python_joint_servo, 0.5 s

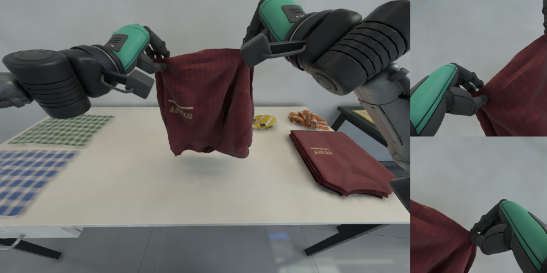R joints 69 43 -35 135 16 -74 51, 531 -99 1241, 82 17 -54, 53 11 84, 0, tips 16 39 123, 22 50 126, 3 45 125, -12 47 122, -28 49 109. L joints 145 64 -120 136 13 -50 99, 533 108 1204, 80 -24 -55, -52 16 -84, 2, tips 20 -43 123, 25 -61 126, 3 -59 126, -13 -54 123, -28 -55 109. Torso joints 224. Base. Head 0 31. Camera 157 1 1284, 77 0 -64, 0 -100 0
right.servo_j([1.202, 0.751, -0.609, 2.350, 0.274, -1.283, 0.888])
right.gripper.move(0.000)
right.move_thumb(0.016, 0.039, 0.123)
right.move_index(0.022, 0.050, 0.126)
right.move_middle(0.003, 0.045, 0.125)
right.move_ring(-0.012, 0.047, 0.122)
right.move_little(-0.028, 0.049, 0.109)
left.servo_j([2.526, 1.125, -2.100, 2.381, 0.220, -0.869, 1.734])
left.gripper.move(0.002)
left.move_thumb(0.020, -0.043, 0.123)
left.move_index(0.025, -0.061, 0.126)
left.move_middle(0.003, -0.059, 0.126)
left.move_ring(-0.013, -0.054, 0.123)
left.move_little(-0.028, -0.055, 0.109)
torso.move(0.224)
base.move(0.000, 0.000, 0.000)
head.move(-0.001, 0.549)

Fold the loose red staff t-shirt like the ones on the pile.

right.servo_j([1.196, 0.762, -0.598, 2.359, 0.281, -1.282, 0.890])
right.move_thumb(0.019, 0.070, 0.108)
right.move_index(0.018, 0.028, 0.115)
right.move_middle(0.005, 0.037, 0.120)
right.move_little(-0.028, 0.048, 0.109)
left.servo_j([2.530, 1.118, -2.096, 2.387, 0.224, -0.879, 1.734])
left.gripper.move(0.000)
left.move_thumb(0.019, -0.074, 0.107)
left.move_index(0.020, -0.040, 0.117)
left.move_middle(0.004, -0.049, 0.121)
left.move_ring(-0.013, -0.053, 0.122)
base.move(0.033, 0.053, 0.000)
head.move(-0.001, 0.550)
